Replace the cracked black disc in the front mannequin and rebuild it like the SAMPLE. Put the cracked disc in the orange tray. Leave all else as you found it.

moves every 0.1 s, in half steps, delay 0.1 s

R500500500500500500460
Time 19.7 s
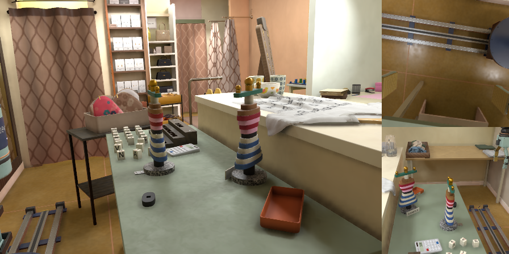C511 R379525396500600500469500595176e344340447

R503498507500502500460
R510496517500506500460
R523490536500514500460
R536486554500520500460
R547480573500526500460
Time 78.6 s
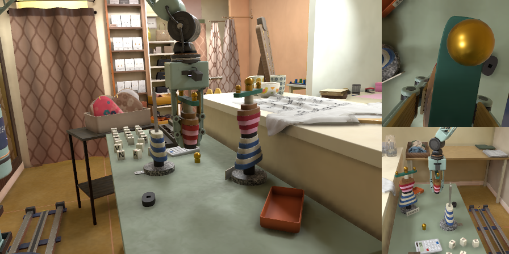C511 R497557482499600500405499470044e422384499

R499604503
R499594503
R499578503
R499556503
R497542504
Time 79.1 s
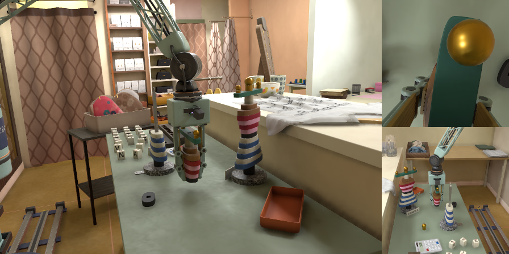C511 R497584482499600500405499470044e432402497

R499526503
R499518503
R501508502
R500502500
hold
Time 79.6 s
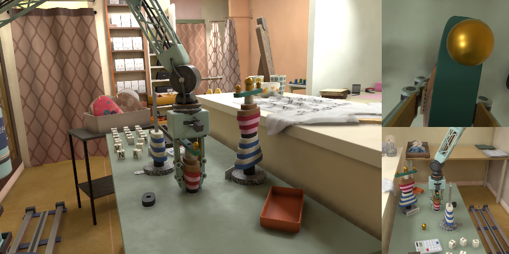C511 R497592482500600500405500470044e434408497

hold
R500502500500500500522
hold
hold
hold
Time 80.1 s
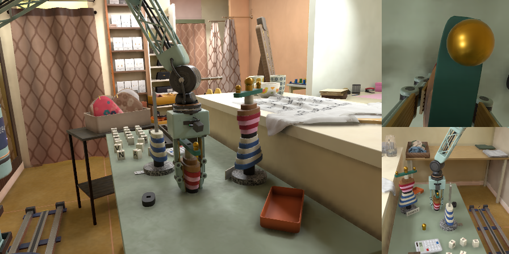C511 R497592482500600500405500470054e434408497

hold
hold
R500494500
R500482500
R500460500
R500436500
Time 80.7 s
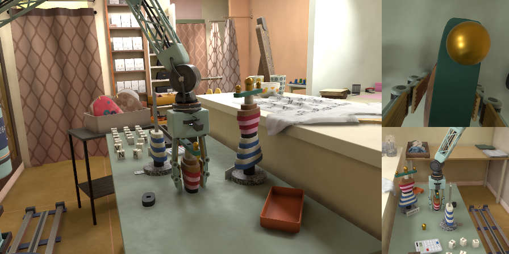C511 R497590482500600500405500470069e434407497

R498414501
R500400500
R500396500
R500394500
R498396501
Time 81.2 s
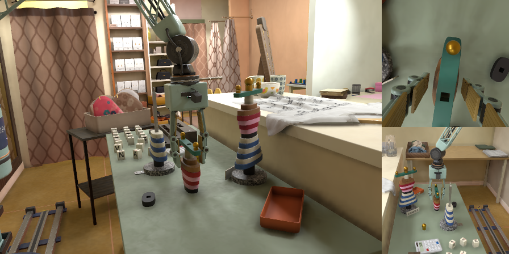C511 R497567482501600500405501470069e426389499

R497398499502502504500
R488414493502506504497
R474438481501508502500
R453470469501508502500
R430498458501508502500
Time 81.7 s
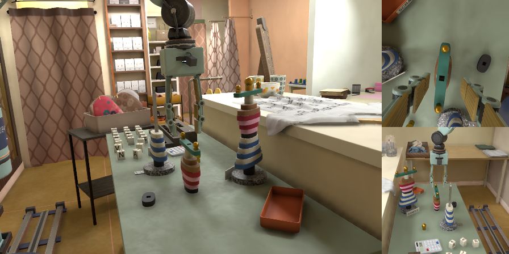C511 R494543481501600500404501473066e415372500

R417520450501510502500
R417536450499510503500
R425552453499510503500
R435568460499512503500
R447584467499512503500
